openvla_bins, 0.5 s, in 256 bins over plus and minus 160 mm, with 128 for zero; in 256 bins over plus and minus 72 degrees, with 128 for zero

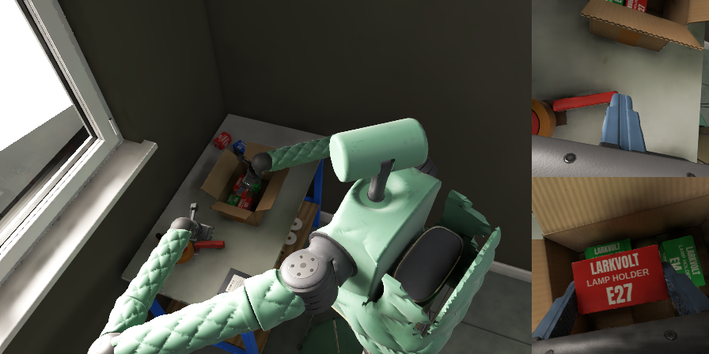R -100 33 1840, -41 42 81, 38 -73 57, 83. L -225 211 1659, 33 11 94, 91 22 -35, 0. Base. Camera 1597, -7 -63 -77

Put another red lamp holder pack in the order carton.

93 159 160 128 128 128 185 128 128 128 128 128 128 0 128 128 128
